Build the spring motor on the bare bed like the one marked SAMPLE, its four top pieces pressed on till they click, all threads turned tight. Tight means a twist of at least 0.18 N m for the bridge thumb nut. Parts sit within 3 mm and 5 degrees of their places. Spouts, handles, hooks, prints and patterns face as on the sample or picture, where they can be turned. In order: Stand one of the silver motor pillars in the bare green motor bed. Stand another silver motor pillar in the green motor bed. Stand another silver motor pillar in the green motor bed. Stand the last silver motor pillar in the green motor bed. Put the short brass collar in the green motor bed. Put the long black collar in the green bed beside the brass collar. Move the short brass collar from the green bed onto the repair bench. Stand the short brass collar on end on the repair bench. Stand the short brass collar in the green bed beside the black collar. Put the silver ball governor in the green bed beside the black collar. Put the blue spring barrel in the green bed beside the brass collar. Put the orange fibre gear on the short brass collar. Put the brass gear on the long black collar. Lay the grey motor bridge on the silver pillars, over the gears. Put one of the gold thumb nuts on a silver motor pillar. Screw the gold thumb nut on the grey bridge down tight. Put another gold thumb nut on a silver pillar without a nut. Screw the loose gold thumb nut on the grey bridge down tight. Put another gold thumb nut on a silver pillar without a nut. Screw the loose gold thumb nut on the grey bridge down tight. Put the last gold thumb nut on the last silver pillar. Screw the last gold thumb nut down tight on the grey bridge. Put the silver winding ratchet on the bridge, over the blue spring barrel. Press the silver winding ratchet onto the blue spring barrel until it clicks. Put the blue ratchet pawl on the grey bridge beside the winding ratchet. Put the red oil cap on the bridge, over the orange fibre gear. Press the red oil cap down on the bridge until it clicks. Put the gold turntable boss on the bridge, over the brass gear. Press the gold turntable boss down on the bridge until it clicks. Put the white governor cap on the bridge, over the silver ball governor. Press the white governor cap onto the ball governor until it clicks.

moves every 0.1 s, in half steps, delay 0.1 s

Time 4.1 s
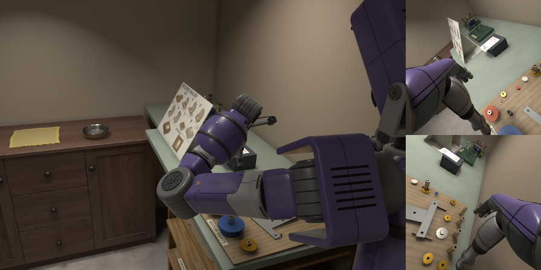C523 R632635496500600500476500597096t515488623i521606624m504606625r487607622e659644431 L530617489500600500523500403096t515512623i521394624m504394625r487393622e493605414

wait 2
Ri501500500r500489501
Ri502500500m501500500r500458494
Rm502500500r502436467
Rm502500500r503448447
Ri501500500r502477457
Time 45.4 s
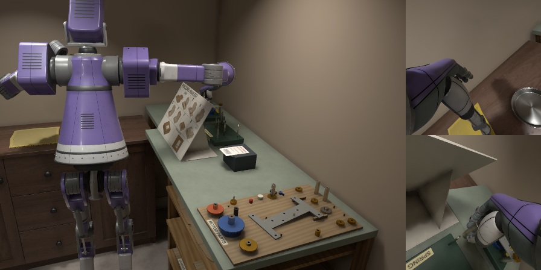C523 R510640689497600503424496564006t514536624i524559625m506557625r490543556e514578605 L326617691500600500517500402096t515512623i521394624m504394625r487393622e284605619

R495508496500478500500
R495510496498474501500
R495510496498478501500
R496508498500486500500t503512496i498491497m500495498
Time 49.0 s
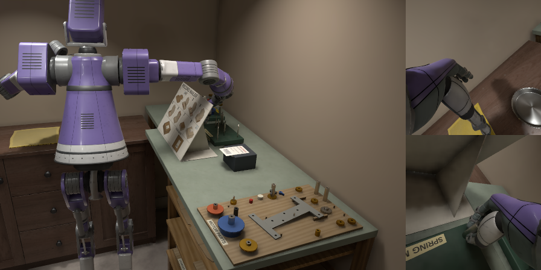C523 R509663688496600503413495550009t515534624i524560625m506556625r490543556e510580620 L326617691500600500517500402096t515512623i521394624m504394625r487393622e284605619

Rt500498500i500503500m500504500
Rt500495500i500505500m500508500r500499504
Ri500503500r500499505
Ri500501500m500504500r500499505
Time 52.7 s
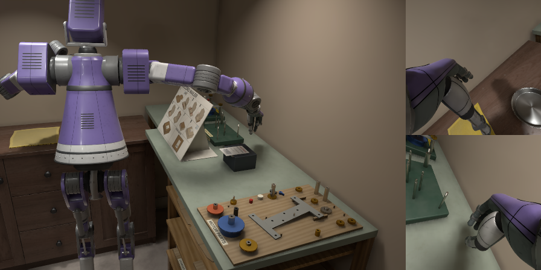C523 R568650626503600504545495589021t515529624i524566625m506565625r490540566e508572558 L326618691500600500517500402096t515512623i521394624m504394625r487393622e284605618

B459494500
B449492500
B441491501
B436490501
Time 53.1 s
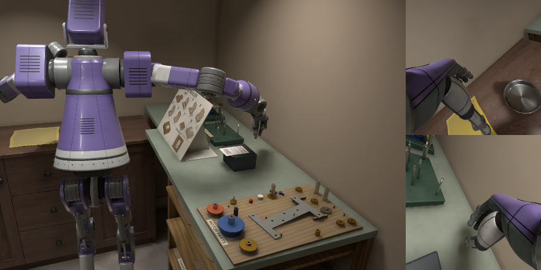C523 R572650614503600504545495589021t515529624i524566625m506565625r490540566e512572543 L330618679500600500517500402096t515512623i521394624m504394625r487393622e289605603

B432490501
B432490500
B434491500
B439491500
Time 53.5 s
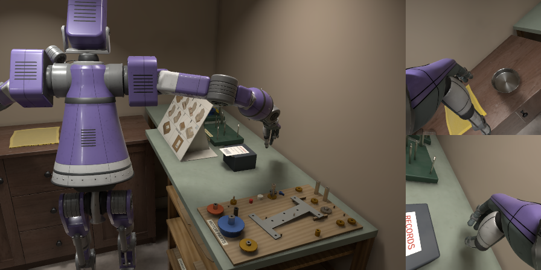C523 R580650589503600504545495589021t515529624i524566625m506565625r490540566e521572517 L338617653500600500518500402096t515512623i521394624m504394625r487393622e298605577

B445492501
B453493501
B464495500
R498500504 B475496500
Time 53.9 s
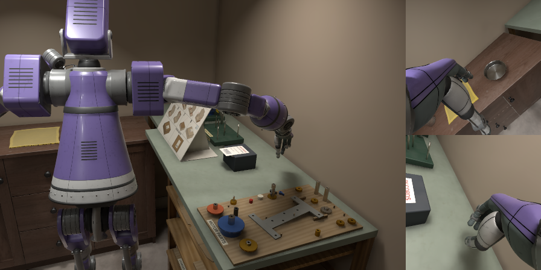C523 R588650566503600504545495589021t515529624i524566625m506565625r490540566e529572495 L346617629500600500518500402096t515512623i521394624m504394625r487393622e305605555

B489498500
hold
hold
hold
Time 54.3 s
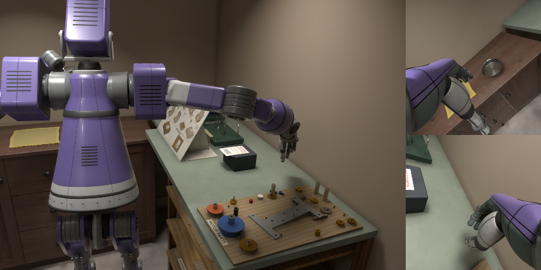C523 R591650557503600504545495589021t515529624i524566625m506565625r490540566e531572489 L349617621500600500518500402096t515512623i521394624m504394625r487393622e307605549

hold
hold
hold
hold
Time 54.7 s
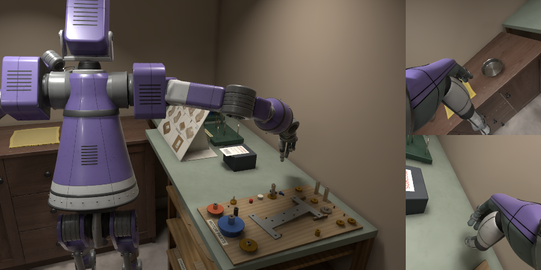C523 R591650558503600504545495589021t515529624i524566625m506565625r490540566e531572489 L349617621500600500518500402096t515512623i521394624m504394625r487393622e307605549

hold
hold
R512502485500510500500
R529502471500522500500
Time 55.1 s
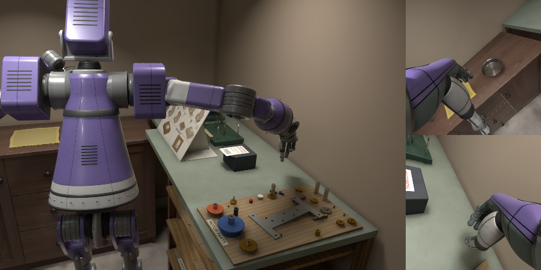C523 R591650558503600504545495589021t515529624i524566625m506565625r490540566e531572489 L349617622500600500518500402096t515512623i521394624m504394625r487393622e307605549

R549504449500536500500
R567506433500548500500
R577508422500556500500
R583508417500560500500
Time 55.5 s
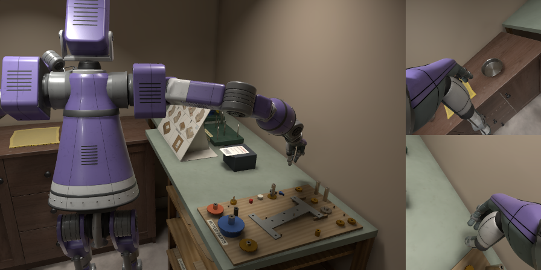C523 R600651549503600504564495577021t515529624i524566625m506565625r490540566e531570490 L349617622500600500518500402096t515512623i521394624m504394625r487393622e307605549

R577508420500558500500
R569506429500554500500
R551504450500540500500
R534504467499524498500
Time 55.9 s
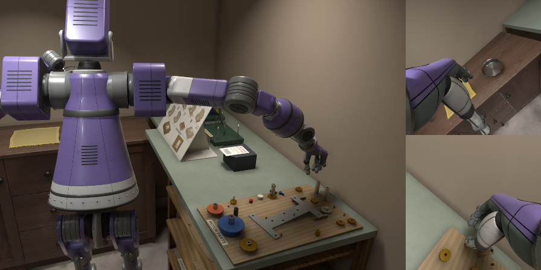C523 R614652534504600503587495549021t515529624i524566625m506565625r490540566e533568496 L349617622500600500518500402096t515512623i521394624m504394625r487393622e307605549

R516502483499512498500
R506500494
hold
hold
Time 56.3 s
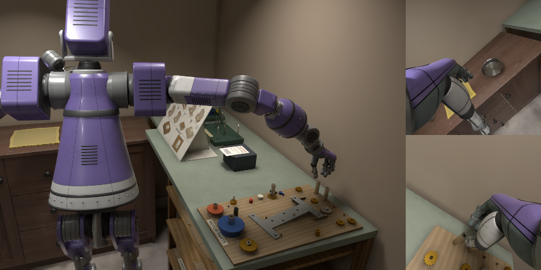C523 R620653528505600502594495535021t515529624i524566625m506565625r490540566e534569499 L349617622500600500518500402096t515512623i521394624m504394625r487393622e307605549

hold
R499522503
R499542503499500503500
R500554504
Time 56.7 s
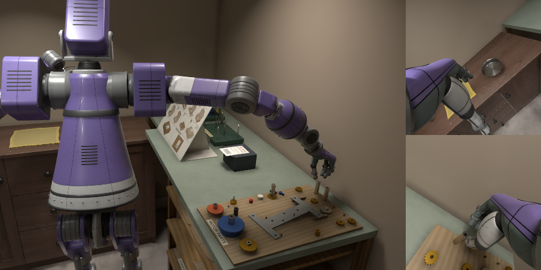C523 R620655528504600502594495535021t515529624i524566625m506565625r490540566e534570499 L349617622500600500518500402096t515512623i521394624m504394625r487393622e307605549

R503552501
R501550502
R500542500
R500526500499500498500
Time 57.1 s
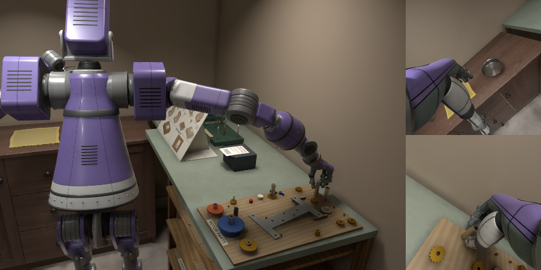C523 R620666529503600502594496535021t515529624i524566625m506565625r490540566e535580501 L349617622500600500518500402096t515512623i521394624m504394625r487393622e307605549

hold
hold
Rt500503500i500498500m500498500
Rt500505500i500496500m500495500
Ri500496500
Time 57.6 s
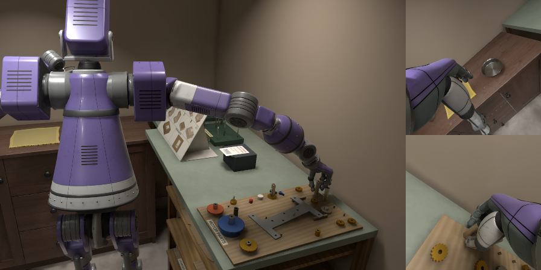C523 R620668529504600501594496535021t515529624i524565625m506565625r490540566e535582502 L349617622500600500518500402096t515512623i521394624m504394625r487393622e307605549

Rt500504500i500496500m500495500
Rt500504500i500496500m500495500
Rt500504500i500496500m500495500
Rt500499500i500495500m500501500
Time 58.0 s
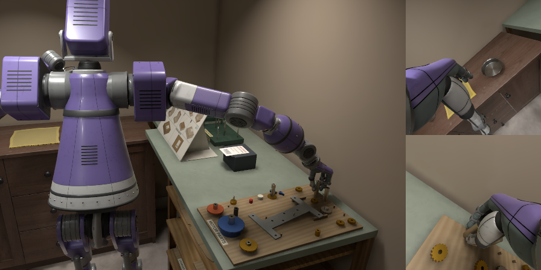C523 R620668529504600501594496535011t515534625i524560625m506560625r490540566e535582502 L349617622500600500518500402096t515512623i521394624m504394625r487393622e307605549

Rt501504499i499499500m500498499
Rt501510497i499497499m500496498r500500499
Rt501512496i499497498m500494498r500500497
Rt501510497m500496498
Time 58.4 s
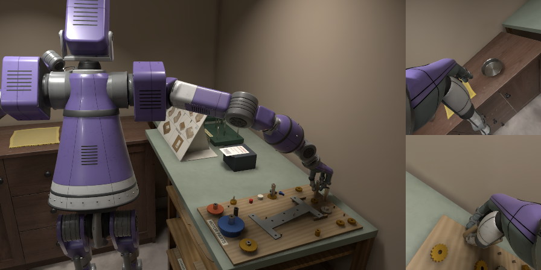C523 R620668529504600501594496535009t515534625i524559626m507559625r490540566e535582502 L349617622500600500518500402096t515512623i521394624m504394625r487393622e307605549

Rt501510497i499495498m499495498r500500497
Rt500509497r500500497
hold
Rm500496498r500500497
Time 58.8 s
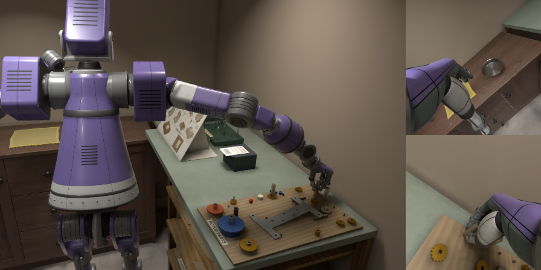C523 R620668529504600501594496535007t515536624i524560625m506558625r490540562e535582502 L349617622500600500518500402096t515512623i521394624m504394625r487393622e307605549

R498496501
R496478505500498500500r500501497
R492460517500496500500
R472458554500486500500
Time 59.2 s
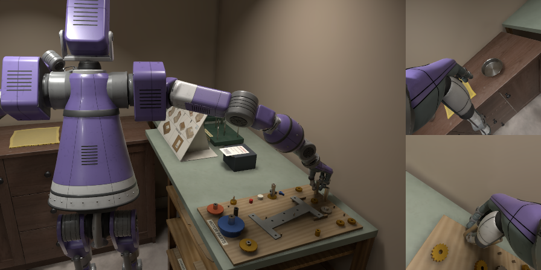C523 R619667529504600501593496535007t516536624i524559625m506558625r490541559e535581501 L349617622500600500518500402096t515512623i521394624m504394625r487393622e307605549

R450468594500476500500t499509497r500501499
R438478618500472500500t499510497i499494498m500495498r500501499
R434480625501470502500t499512496m500494498
R434480622501470502500i499493498r500501499
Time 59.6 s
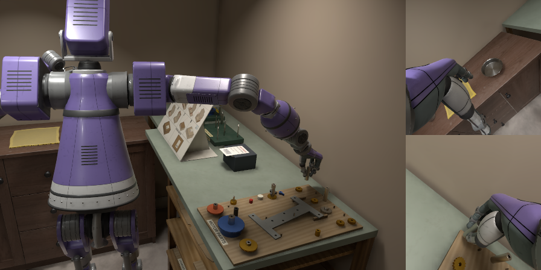C523 R611660545504600502588495548007t515536624i524559625m506558625r490542557e536567506 L349617621500600500518500402096t515512623i521394624m504394625r487393622e307605549

R433478623501468502500
R432480622500468500500m500494497
R434478622500470500500i498494498
R433480623500470500500
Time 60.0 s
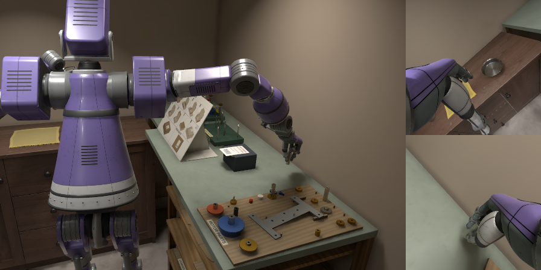C523 R598655570503600503575496565006t515536624i524558625m506558625r490543556e536558518 L349617621500600500518500402096t515512623i521394624m504394625r487393622e307605549

R434478622500470500500e493482561
R433478623501470502500e493492558
R432476626501470502500e495502553
R433476628503468501500e498516543
